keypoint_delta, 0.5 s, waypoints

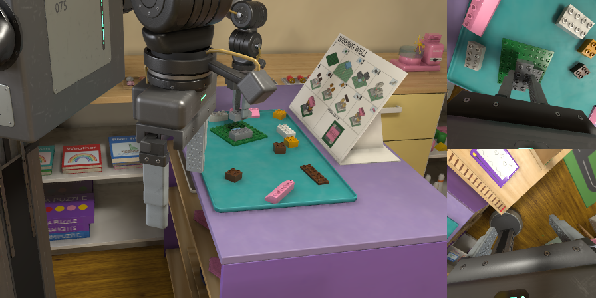R -34 287 479, 0 100 0, -26 0 -96, 110. L 83 580 1419, 0 100 0, 59 0 -81, 31. Base. Camera 1437, 2 45 89, 100 -5 0

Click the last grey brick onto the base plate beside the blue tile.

R500500500 L492531527492500507503499494
